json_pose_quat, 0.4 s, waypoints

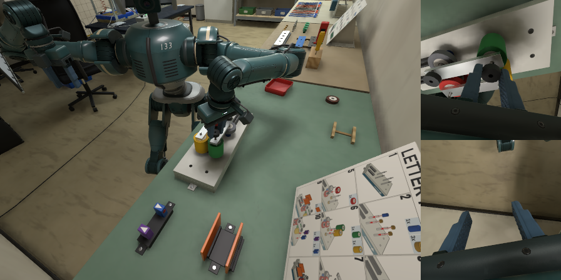R 289 -265 242, 0 1 -100, -1 100 1, 62. L 410 264 148, -16 -14 -98, 64 -77 0, 26. Base. Camera 844 310 542, -71 -10 -70, -10 99 -5
{"right": {"position": [0.289, -0.265, 0.242], "rotation": [0.001, 0.005, -1.000, -0.003], "gripper": 0.062}, "left": {"position": [0.410, 0.264, 0.148], "rotation": [0.036, 0.935, 0.339, -0.100], "gripper": 0.026}, "base": [0.000, 0.000, 0.000]}

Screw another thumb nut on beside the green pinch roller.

{"left": {"position": [0.410, 0.264, 0.143], "gripper": 0.000}}
